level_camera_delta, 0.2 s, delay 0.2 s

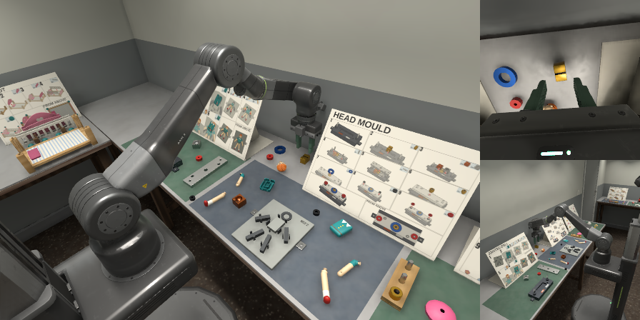R 192 612 852, 0 100 0, 68 0 -74, 46. Base. Camera 687, -7 60 79, 99 11 0

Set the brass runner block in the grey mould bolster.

R503545502499493500500
